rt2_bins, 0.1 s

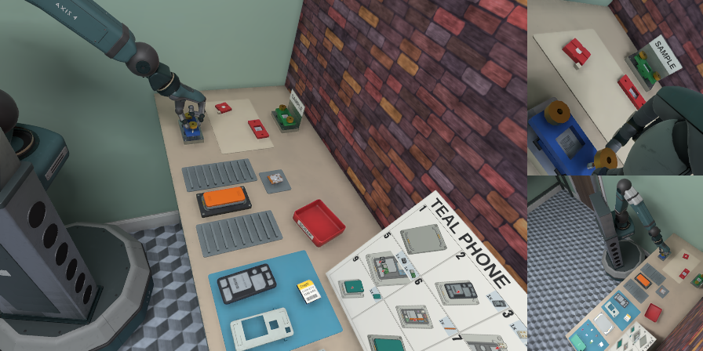R 224 -430 60, -12 -8 -99, 51 -86 1, 9, tips 15 30 124, 16 64 125, 7 45 62. Base. Camera -521 -572 665, 68 -9 -72, 3 -99 15

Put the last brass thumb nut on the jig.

0 128 128 127 127 128 129 255 128 128 128 128 128 128 128 128 128 128 128 128
